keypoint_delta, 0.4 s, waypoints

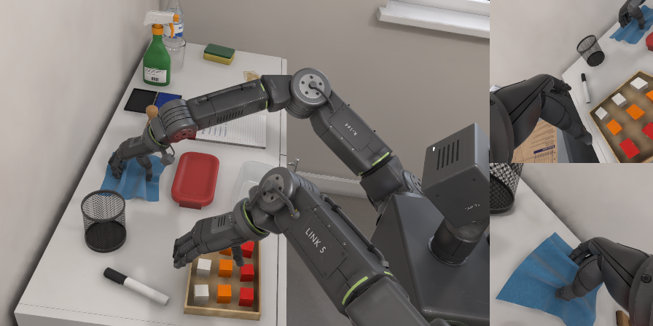R -162 759 812, -2 100 5, -100 -2 5, 57, tips 11 0 104, 18 71 105, 3 70 105, -10 70 102, -23 74 92. L 29 626 491, 0 100 0, 100 0 -7, 81, tips 13 10 103, 18 -89 104, 3 -90 105, -11 -90 102, -24 -88 86. Camera 1531, 9 64 76, 99 -14 0

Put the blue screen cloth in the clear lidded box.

R500505501478501501518501499t502509500i500496500m500497500r500498500l500495500 L499500500
